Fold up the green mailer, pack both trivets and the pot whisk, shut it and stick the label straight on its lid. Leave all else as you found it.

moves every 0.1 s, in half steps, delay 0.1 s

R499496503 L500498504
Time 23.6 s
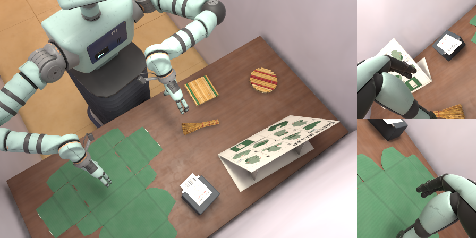C568 R435781300500600500570500429081t513490603i518589604m503590605e345726326 L506739359500600500430500571081t513510603i518411604m503410605e539700432

B497500494
B489501479
B479503462
B474504452
L492490512 B474503453
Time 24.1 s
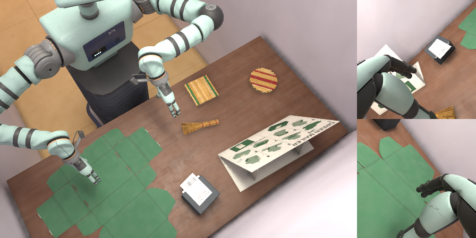C568 R420781304500600501564501423081t513490603i518589604m503590605e335726335 L496740357500600501436499577081t513510603i518411604m503410605e536699429

B479502463
B489501480
hold
hold
hold
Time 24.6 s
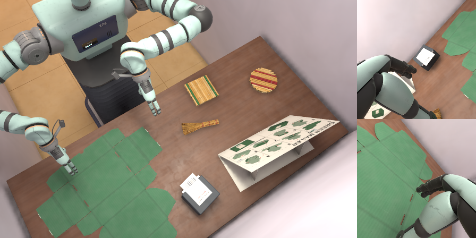C568 R403781311500600500557500418081t513490603i518589604m503590605e319727352 L483739357500600500443500582081t513510603i518411604m503410605e528700423

hold
R494492511
hold
hold
hold
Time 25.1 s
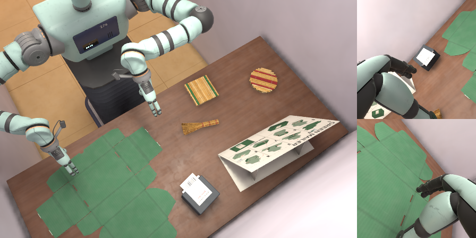C568 R403781311500600500557500418081t513490603i518589604m503590605e319726352 L483739358500600500443500582081t513510603i518411604m503410605e528699423

hold
hold
L498498507
L502506510501502502500e507520502
L505518513500506504500e517544506
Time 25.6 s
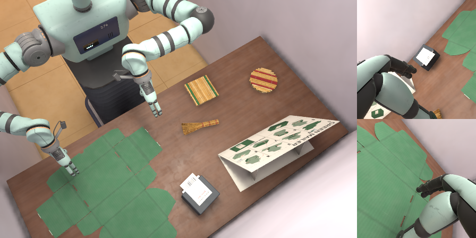C568 R403781311500600500557500418081t513490603i518589604m503590605e319726351 L483740357500600500443500582081t513510603i518411604m503410605e529700423

L511530517499508509500e523572510
L519540523500508511500e529592521
L527544530498506511500e529606532
L533548536495504510500e526618546
L544548543495500508500e520622559
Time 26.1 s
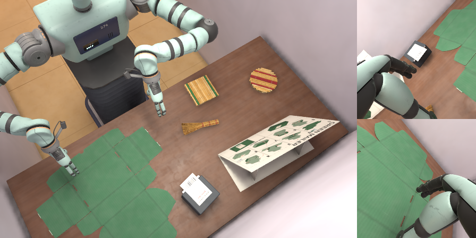C568 R403781311500600500557500418081t513490603i518589604m503590605e319726351 L488750363491600499449496586081t513510603i518411604m503410605e535720428

L554546550494494507500e512616570
L557548553495490504500e506608577
L558542555496488501500e498592578
L552536553497488499500e493574571
L543528546499488496500e491554559
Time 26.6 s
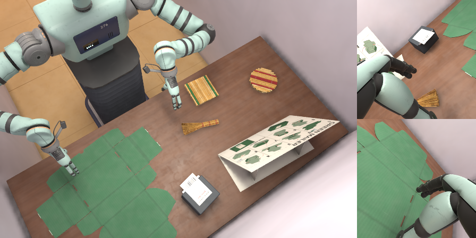C568 R403781311500600500557500418081t513490603i518589604m503590605e319726351 L503763376486599493443498582081t513510603i518411604m503410605e538750448

L531520535499490496500e492536541
L516508520e495518521
L505502507e498506505
Le499500498
L499498503
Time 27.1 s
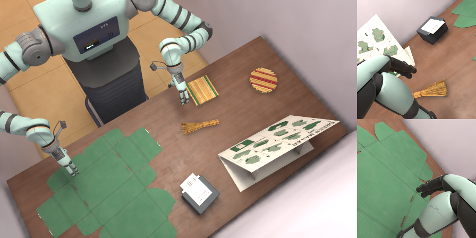C568 R403781311500600500557500418081t513490603i518589604m503590605e319726351 L509767382489599492439500579081t513510603i518411604m503410605e537759458

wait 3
L500496504
L500494504
hold
hold
L499498503
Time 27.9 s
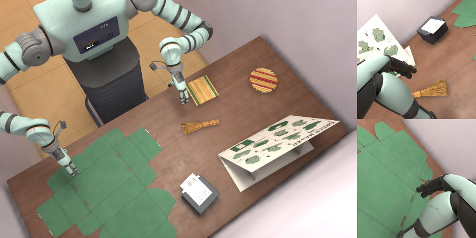C568 R403781311500600500557500418081t513490603i518589604m503590605e319726351 L508766382489599492438500579081t513510603i518411604m503410605e537758459

R504498505
R515498511504504499500
R535500523509510496500e521548483
R559498537514512492500e542578475
R582492552516510492500e567594468
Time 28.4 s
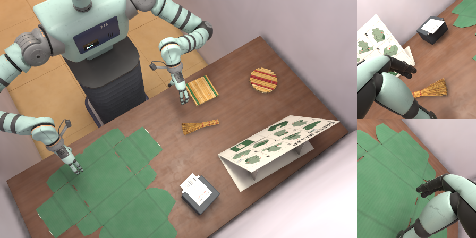C568 R409782314502600505553503415081t513490603i518589604m503590605e321731349 L508766382489599492439500579081t513510603i518411604m503410605e537758458

R597480563513508495500e593596462
R606466569507504495500e616588462
R605452571500498494500e627572468
R593446565495494493500e626552477
R574448553492494495500e608534486
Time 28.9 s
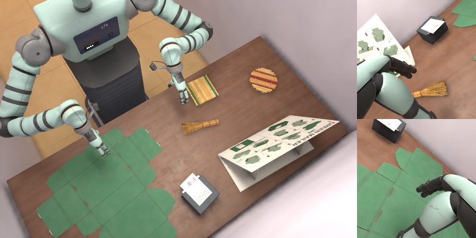C568 R437774332509599512551506414081t513490603i518589604m503590605e348755340 L508767382489599492438499579081t513510603i518411604m503410605e537758458

R549460539492496495500e577518494
R523476521e540510498
hold
hold
hold
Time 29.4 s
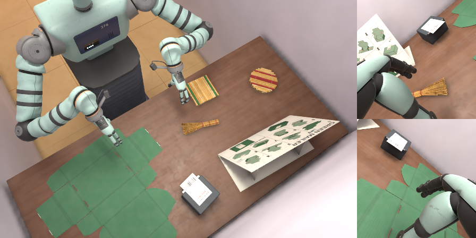C568 R446767338511599508553501415081t513490603i518589604m503590605e365759338 L509767383489599492439499579081t513510603i518411604m503410605e537758459

hold
hold
hold
R498494505
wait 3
R498526501t500505501i500495501m500495500 L499526503t500495501i500505501m500505500
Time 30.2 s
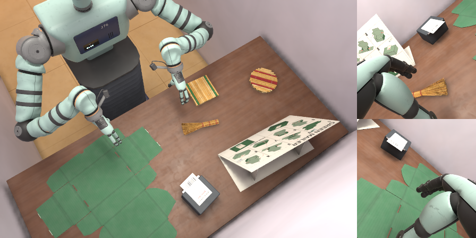C568 R446767339511599508553501415081t513490603i518589604m503590605e365759337 L508767382489599492439499579081t513510603i518411604m503410605e537758459

R498554501t500510501i500490501m500489500 L499554503t500490501i500510501m500511500
R497558503499498498500t500511501i500487501m500488500 L496558501t500489501i500513501m500512500
R497550503497498499500t500512500i500489500m500488500 L496550501t500488500i500511500m500512500e473542519
R498528501t500503500i500499500m500499500 L499528503502500499500t500497500i500501500m500501500e483526511
Rt500513500i500493500m500496500 L499508503t500486500i500507500m500504500
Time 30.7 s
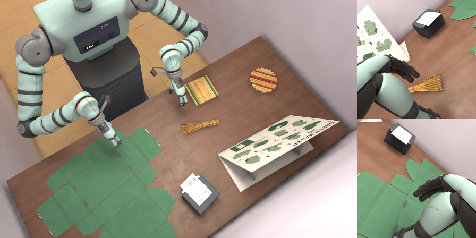C568 R445779338512599508553500415061t513502605i518575606m503577605e362769345 L508779382488599492439499579061t513498605i518425606m503423605e532768463

Rt500504500i500497500m500496500 Lt500496500i500503500m500504500
R499498503
Rt500506500i500496500m500497500 Lt500494500i500504500m500503500
Rt501517498i500490499m500495499 Lt501484498i500510499m500505499
Rt500498500i500500499m500499500 L498496501t500502500i500500499m500501500
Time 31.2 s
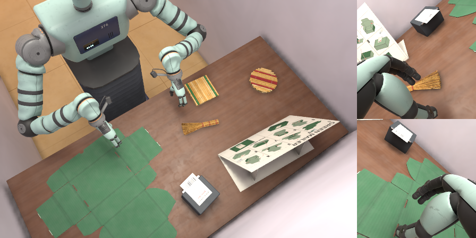C568 R446780338512599508553500415049t513510605i518570606m504572605e361770345 L508780383489599493439499579049t513490605i518430606m504429605e531769464

Ri500504500 Li500496500
hold
Rt500496500 L498496501
hold
hold
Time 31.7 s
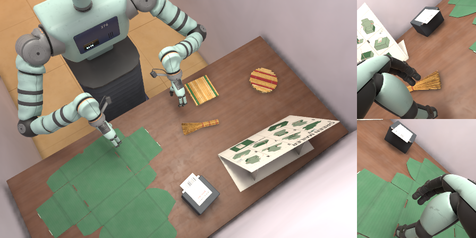C568 R446780338512599508553500415049t513508605i518570605m504570605e361769345 L508780382489599493439499579049t513492605i518429605m504430605e531769463

B497497500
B489489499
B478478498
B469468498
L482490503499500498500 B465464498
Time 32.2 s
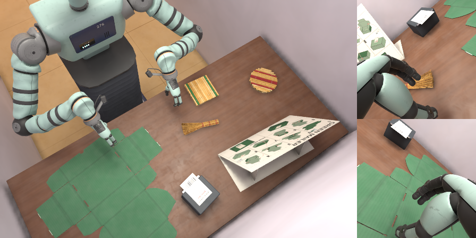C568 R437780340511599507553501415049t513508605i518571605m504570605e354769347 L500781384488599493439498579050t513492605i518429605m504430605e524769464

B466464498
B471470498
B480479499
B491491500
L513502501
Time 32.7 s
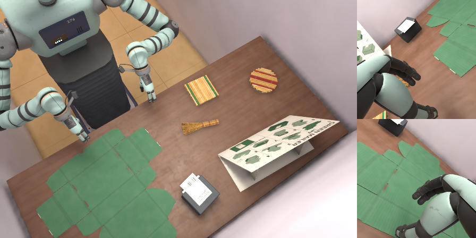C568 R412780343512599507553500415049t513508605i518571605m504570605e330770351 L475779387489599493439499579050t513492605i518429605m504430605e501769467

hold
hold
hold
hold
hold
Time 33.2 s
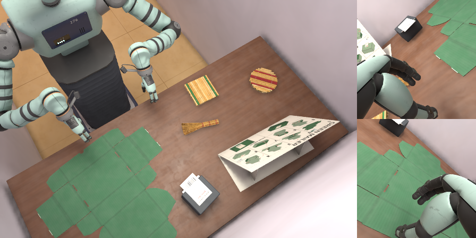C568 R414780343512599507553500415049t513508605i518571605m504570605e330769351 L477780387488599493439499579050t513492605i518429605m504430605e501769468

hold
hold
R501502502e496490489 L501502502e513488499
R499512503e486472469 L498512501e535466502
R498518501e483460457 L498518501e548454501
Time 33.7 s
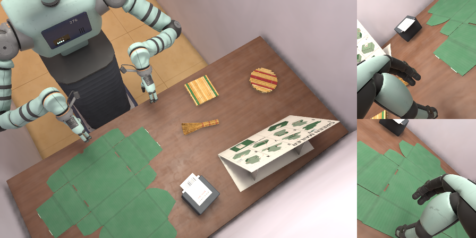C568 R414781343511599507553500415049t513508605i518571605m504570605e329769350 L477781387489599493439499579050t513492605i518429605m504430605e502768468

R498514501e486456458 L499514503e544452498
R498502501e490458469 L499502503e532454499
Re495474487 Le515472499
hold
hold
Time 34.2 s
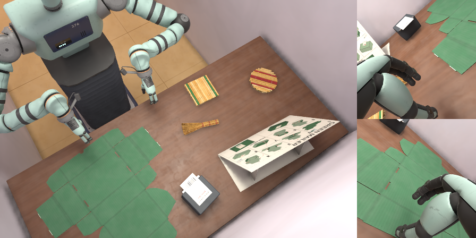C568 R414784343512599507553500415049t513508605i518571605m504570605e326759341 L477784387489599493439499579050t513492605i518429605m504430605e511757468

R499496503
Lt501500500i500499500
Lt518490500i501488499m500494501
Lt539470492i502475494m500476500
L499496503t544451478i504461484m500458492
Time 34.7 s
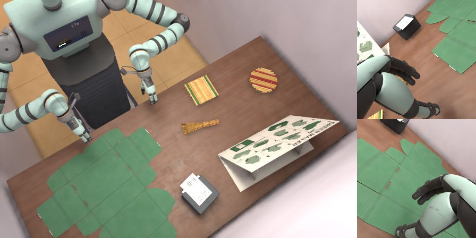C568 R414784343512599507553500415049t513508605i518571605m504570605e326758341 L477784387488599493439499579051t524487605i518422605m503426606e511757468

Lt525441464i504464479m500455483
Lt497447465i502480486m500471485
Lt487468477i501492493m500486490
Lt487485491i501495495m500493494
Lt492495498m500495495
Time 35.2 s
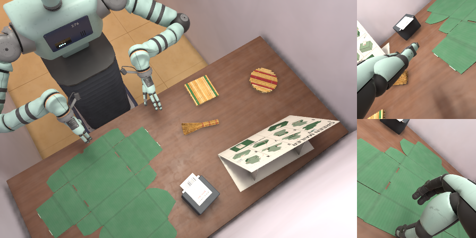C568 R414784343512599507553500415049t513508605i518571605m504570605e326758341 L477784387488599493439499579025t552416564i522382585m503376590e511756468

Rt501500500i500501500
Rt518510500i501512499m500506501
Rt539529492i502525494m500524500 Lt499499499i500500499
Rt544549478i504540483m500542492
Rt525559464i504537477m500545483
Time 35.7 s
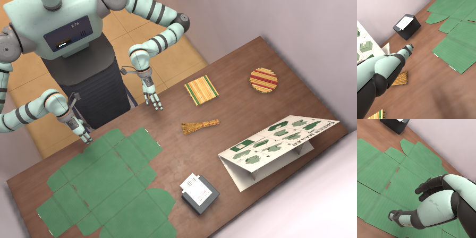C568 R414784343512599507553500415050t542525602i519589602m503587607e326758342 L477784387488599493439499579024t547413563i523380583m503372586e511756468

Rt497553465i502521484m500529485 Li500501500
Rt487532478i501509492m500514490
Rt487514491i501504496m500507494 Li500497496
Rt492505498m500505495 Li500496495
R498500494i500502498 L498500494
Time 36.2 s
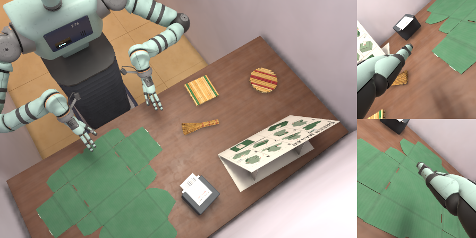C568 R414784343512599507553500415026t550585564i523620583m503627588e326758342 L477784387488599493439499579023t547412562i522383585m503372586e511756468

R491504471502500499500i500502497 L493508471501500504500
R485510446506500500500 L489516442501500508500
R479518418508500499500t499501499 L484524414502500510500i500501500
R476522400508500499500 L480532398502502512500i500498497
R474524394508500499500i500502498 L480534392502502512500
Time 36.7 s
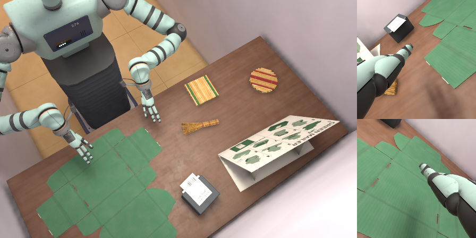C568 R410787329512599512553504415024t547587563i522619583m503629586e320757343 L474789372482598495440493579023t547412562i522383586m503372586e507760457

R474524394508500499500 L480534392502500512500
R472522395508500499500i500502497 L480532392501500513500
R474520394508500499500 L481534396501500513500
R474522394508500499500 L484534410500500511500
R476524393508500499500i500501499 L488534430499500509500
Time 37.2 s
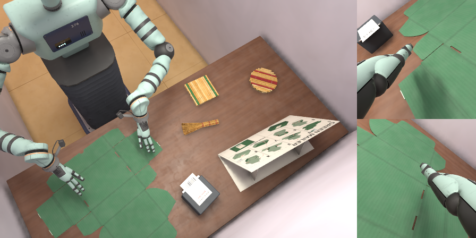C568 R403794299512597522553512416024t547587562i522620583m503629586e318756343 L468799342470595499442482579023t547412562i522382585m503372586e494763434

R477522395508502499500i500502498 L493540460
R476522400508502499500 L499538485
R482522415506500500500i500502498 L500520500
R487526439504500499500
R495534470500500500500
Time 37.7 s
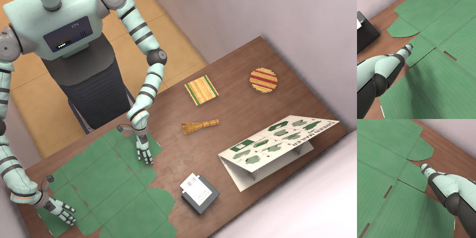C568 R397802272513594531553519418025t547587562i522621581m503629586e334754338 L467808334467594499442481579023t547412562i522382585m503372586e486765426

R499534492
R501518502
hold
hold
hold
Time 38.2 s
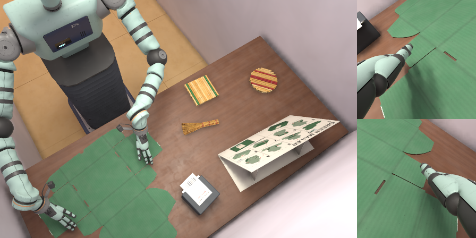C568 R396808269513594531553519418025t547587562i522621581m503629586e340755338 L467808334467594499442481579023t547412562i522382585m503372586e486765426

hold
hold
L501498502
R501494504
L501496504
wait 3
Le487512499
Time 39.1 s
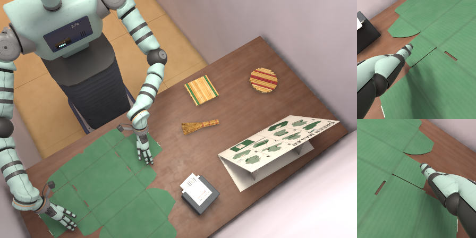C568 R397808269513594530553519418025t547587562i522621581m503629586e341755338 L467808334467594499442481579023t547412562i522382585m503372586e486765426

Le468532500
Le457542499
Le452540499
Le452534497
Le466518496
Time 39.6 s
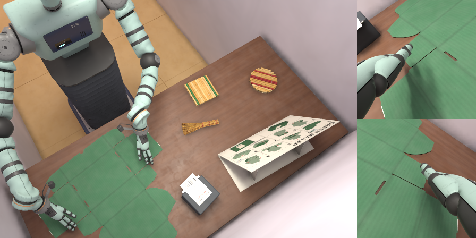C568 R397808269513594530553519418025t547587562i522621581m503629586e340755338 L467808334467594499442481579023t547412562i522382585m503372586e478773427

hold
hold
hold
hold
Re515512505
hold
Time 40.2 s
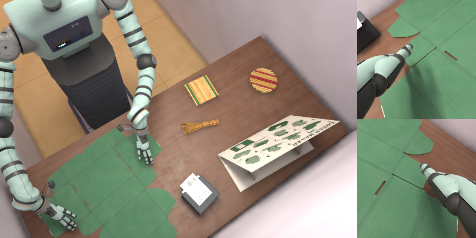C568 R397808269513594530553519418025t547587562i522621581m503629586e341755338 L467808334467594499442481579023t547412562i522382585m503372586e474776427

Re514510503
hold
hold
hold
R500510504 L499512503e506494500
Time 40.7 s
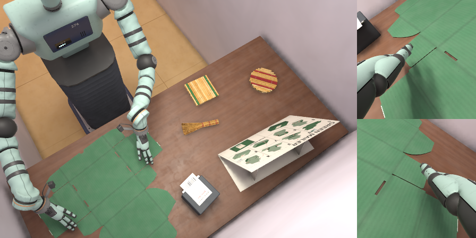C568 R397808269513594531553519418025t547587562i522621581m503629586e342758339 L467808334467594499442481579023t547412562i522382585m503372586e474776427

R498524505 L499526503e511492502
R500530504 L501530504e507496502
R500528504 L500528504e507498502
R500514504 L500516504
hold
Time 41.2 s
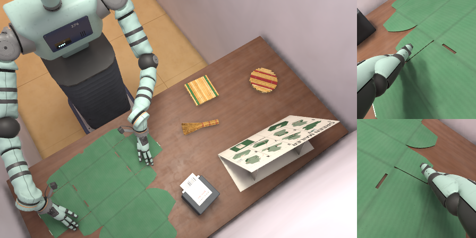C568 R396815269513594531553519418025t547587562i522621581m503629586e344759340 L467815334467595499442481579023t547412562i522382585m503371586e476775428

hold
R500498504
hold
R500502504 L501502502
R500506504m500499501 L501506502
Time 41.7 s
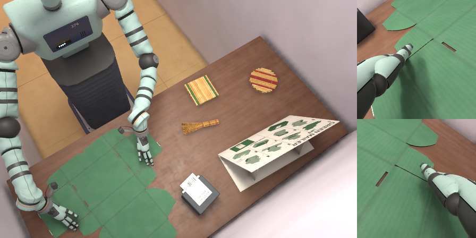C568 R396815269514594530553519417025t547587562i522621581m504629585e344760340 L467815334468595498442482580023t547412562i522382585m504371585e476775428

L499506503
hold
Rm499497503 Lm499502503
Rm499497504
R500500504 L500502504m499503504
R488498520 L492498518m498504504
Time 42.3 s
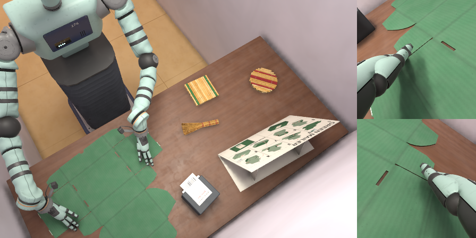C568 R396816269514595529553518417026t547587562i522621581m504630584e345760340 L467816334468595497442483580024t547412562i522382585m504369584e476776428

R476496539m498496504 L482496532
R470494550m498496505 L474496544m498505505
R466496556m498495506 L470496550
R467496560m499495506 L471498552m498504505
R467498560m499495506 L473500551m498504505
